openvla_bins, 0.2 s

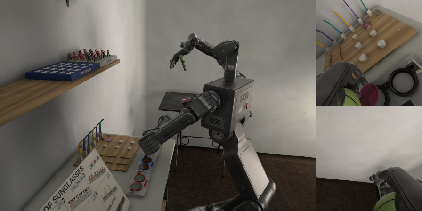R 138 -263 1691, -1 94 34, -77 -23 60, 96, tips 15 -12 123, 21 106 124, 4 106 125, -13 107 122, -28 104 102. L -50 260 1468, -2 94 34, 98 8 -16, 25, tips 16 -20 106, 16 -75 108, 6 -44 65, -10 -42 57, -22 -41 52. Base. Camera 782, 1 -94 -34

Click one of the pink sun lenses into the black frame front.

128 128 128 128 128 128 255 128 128 128 128 128 128 128 128 128 128 128 128 128 128 128 129 128 128 128 128 128 27 128 128 128 128 128 128 128 128 128 128 128 128 128 128 128 128 128 128
